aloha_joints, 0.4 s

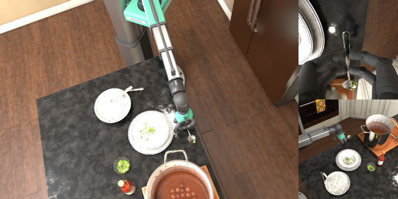R joints 50 151 158 1 -78 -94, 595 -640 94, 14 -15 -98, 71 70 0, 4, tips 18 -11 130, 18 9 130, -18 8 131, -18 -9 131. Torso joints 918. Camera 840 -1079 1526, -32 31 -90, 88 46 -15
[0.868, 0.151, 0.158, 0.011, -1.359, -1.646, 0.03, 0.018, -0.011, 0.130, 0.018, 0.009, 0.130, -0.018, 0.008, 0.131, -0.018, -0.009, 0.131, 0.918]

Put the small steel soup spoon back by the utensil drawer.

[0.868, 0.151, 0.159, 0.012, -1.363, -1.645, 0.00, 0.018, -0.007, 0.127, 0.018, 0.005, 0.128, -0.018, 0.004, 0.128, -0.018, -0.005, 0.129, 0.883]
